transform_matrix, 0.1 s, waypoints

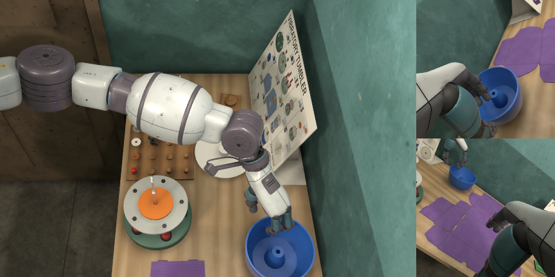R 563 -148 208, 0 -1 -100, 100 0 0, 119, tips 21 -14 152, 30 130 154, 6 130 154. L 961 147 123, 2 1 -100, -63 77 -1, 44, tips 21 -26 153, 33 -91 155, 9 -90 155. Base. Camera 756 -258 1098, 7 55 -83, 100 -8 3
right matrix: 0.005 1.000 0.000 0.563 1.000 -0.005 -0.008 -0.148 -0.008 0.000 -1.000 0.208; gripper: 0.119; thumb: 0.021 -0.014 0.152; index: 0.030 0.130 0.154; middle: 0.006 0.130 0.154
left matrix: -0.773 -0.634 0.017 0.961 -0.634 0.773 0.006 0.147 -0.017 -0.006 -1.000 0.123; gripper: 0.044; thumb: 0.021 -0.026 0.153; index: 0.033 -0.091 0.155; middle: 0.009 -0.090 0.155
base: 0.000 0.000 0.000

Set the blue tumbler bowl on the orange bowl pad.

right matrix: 0.001 1.000 -0.001 0.563 1.000 -0.001 0.000 -0.149 0.000 -0.001 -1.000 0.207; middle: 0.006 0.130 0.155
left matrix: -0.835 -0.550 0.011 0.981 -0.550 0.835 0.005 0.109 -0.012 -0.002 -1.000 0.118; middle: 0.009 -0.090 0.154
